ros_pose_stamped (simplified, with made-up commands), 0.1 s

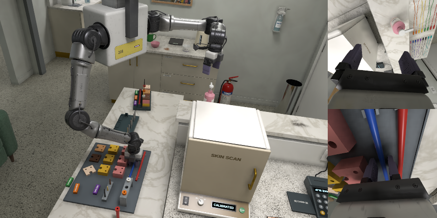R 296 -181 22, 1 0 -100, 87 49 1, 28. L 484 209 560, 0 0 -100, 0 100 0, 94. Base. Camera 1034 -961 1134, -48 68 -56, 78 62 7
right_pose: {position: {x: 0.2962, y: -0.1812, z: 0.0216}, orientation: {x: 0.507, y: 0.862, z: 0.003, w: 0.003}}
right_gripper: {position: 0.0277}
left_pose: {position: {x: 0.4845, y: 0.2092, z: 0.5598}, orientation: {x: 0.000, y: -1.000, z: 0.000, w: 0.000}}
left_gripper: {position: 0.0940}
base: {forward: 0.0000, left: 0.0000, turn_left: 0.000}

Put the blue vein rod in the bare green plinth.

right_pose: {position: {x: 0.2967, y: -0.1813, z: 0.0221}, orientation: {x: 0.506, y: 0.862, z: 0.002, w: 0.002}}
right_gripper: {position: 0.0075}
left_pose: {position: {x: 0.4846, y: 0.2092, z: 0.5599}, orientation: {x: 0.000, y: -1.000, z: 0.000, w: 0.000}}
base: {forward: 0.0000, left: 0.0001, turn_left: 0.000}
